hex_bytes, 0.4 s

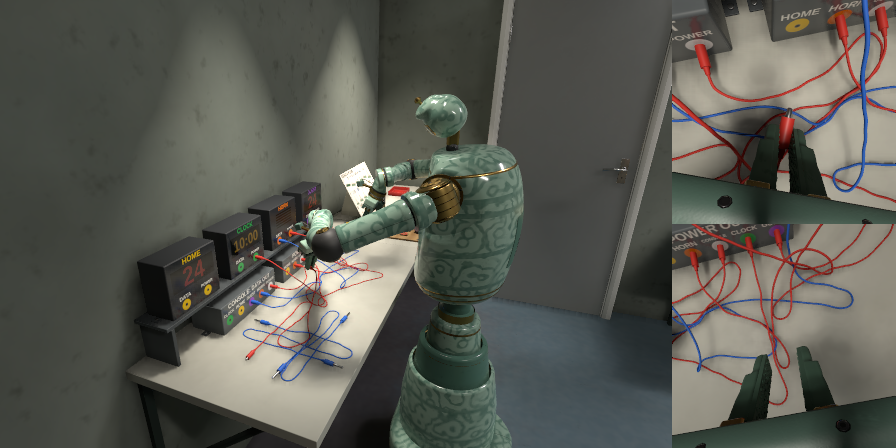R 106 541 1511, -37 91 16, 39 -1 92, 26. L -108 637 1303, -23 93 27, 76 0 65, 11. Base. Camera 753, -1 34 94, 100 2 0

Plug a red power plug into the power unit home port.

800800800800800800C38A44900AE89A07E73DAFFF800800800
